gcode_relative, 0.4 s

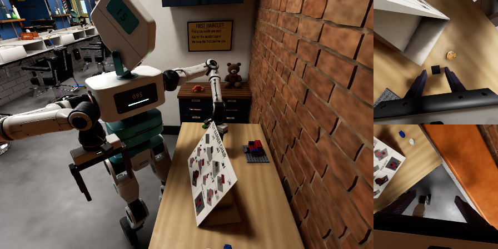R 420 -260 318, 0 0 -100, 0 -100 0, 128. L 261 385 43, 1 -10 -100, -99 -14 0, 58. Base. Camera 944 -321 819, -68 50 -53, 62 79 -5

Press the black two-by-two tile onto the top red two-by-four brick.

T2 G91 G1 X-0.2 Y1.3 Z-28.4
